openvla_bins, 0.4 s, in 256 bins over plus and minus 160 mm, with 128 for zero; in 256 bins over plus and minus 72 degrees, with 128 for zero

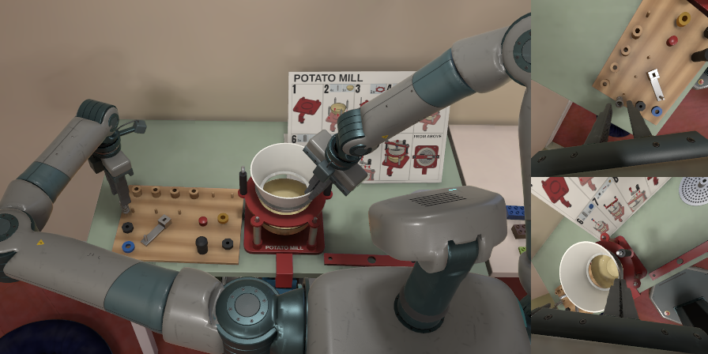R 105 33 1206, -25 44 86, 66 73 -18, 2. L -358 44 1340, -2 65 76, 63 60 -50, 34. Base. Camera 1131, 1 -65 -76

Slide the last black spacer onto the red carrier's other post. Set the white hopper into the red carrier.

127 133 134 128 128 128 0 128 128 128 128 128 128 69 128 128 128
